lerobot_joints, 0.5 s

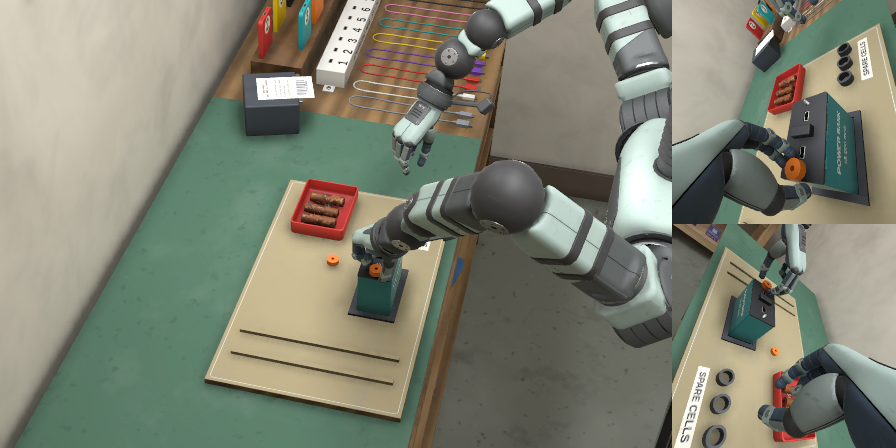R joints 148 48 26 118 22 -19 -75, 463 -195 999, -1 0 -100, 58 81 0, 13, tips 12 22 104, 13 57 106, 6 37 62, -8 34 55. L joints 138 16 30 116 7 1 -42, 480 46 964, 0 -1 -100, -70 72 0, 28, tips 12 -19 104, 20 -60 106, 6 -59 105, -8 -34 55. Torso joints 721. Base. Camera 265 1357 2236, 16 -73 -66, -97 -23 2
{"right_j1.pos": 147.8, "right_j2.pos": 48.3, "right_j3.pos": 25.8, "right_j4.pos": 117.6, "right_j5.pos": 21.7, "right_j6.pos": -18.8, "right_j7.pos": -74.7, "right_grip.pos": 16, "right_thumb_x.pos": 12.5, "right_thumb_y.pos": 21.5, "right_thumb_z.pos": 104.2, "right_index_x.pos": 13.0, "right_index_y.pos": 56.9, "right_index_z.pos": 105.5, "right_middle_x.pos": 5.6, "right_middle_y.pos": 36.8, "right_middle_z.pos": 62.1, "right_ring_x.pos": -8.2, "right_ring_y.pos": 33.8, "right_ring_z.pos": 55.0, "left_j1.pos": 138.4, "left_j2.pos": 15.7, "left_j3.pos": 30.0, "left_j4.pos": 116.4, "left_j5.pos": 7.5, "left_j6.pos": 1.2, "left_j7.pos": -41.7, "left_grip.pos": 34, "left_thumb_x.pos": 12.2, "left_thumb_y.pos": -19.4, "left_thumb_z.pos": 104.3, "left_index_x.pos": 20.2, "left_index_y.pos": -60.2, "left_index_z.pos": 105.8, "left_middle_x.pos": 5.5, "left_middle_y.pos": -59.3, "left_middle_z.pos": 104.9, "left_ring_x.pos": -8.2, "left_ring_y.pos": -33.9, "left_ring_z.pos": 55.3, "t1.pos": 721.0, "forward.pos": 0.0, "left.pos": 0.0, "turn_left.pos": 0.0}

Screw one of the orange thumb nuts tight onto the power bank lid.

{"right_j1.pos": 147.7, "right_j2.pos": 48.3, "right_j3.pos": 25.8, "right_j4.pos": 117.6, "right_j5.pos": 21.6, "right_j6.pos": -18.8, "right_j7.pos": -74.6, "right_grip.pos": 15, "right_thumb_x.pos": 12.6, "right_thumb_y.pos": 21.8, "right_thumb_z.pos": 104.3, "right_index_x.pos": 12.9, "right_index_y.pos": 56.8, "right_index_z.pos": 105.5, "right_middle_x.pos": 5.5, "right_middle_y.pos": 36.1, "right_middle_z.pos": 61.7, "right_ring_x.pos": -8.2, "right_ring_y.pos": 33.8, "right_ring_z.pos": 55.1, "left_j1.pos": 142.0, "left_j2.pos": -7.5, "left_j3.pos": 40.7, "left_j4.pos": 115.5, "left_j5.pos": 43.8, "left_j6.pos": 1.7, "left_j7.pos": 34.4, "left_grip.pos": 34, "left_thumb_x.pos": 12.5, "left_thumb_y.pos": -19.1, "left_thumb_z.pos": 104.3, "left_index_x.pos": 20.2, "left_index_y.pos": -60.5, "left_index_z.pos": 105.8, "left_middle_x.pos": 5.5, "left_middle_y.pos": -59.0, "left_middle_z.pos": 105.0, "left_ring_x.pos": -8.2, "left_ring_y.pos": -33.9, "left_ring_z.pos": 55.4, "t1.pos": 721.0, "forward.pos": -0.2, "left.pos": -0.1, "turn_left.pos": 0.0}
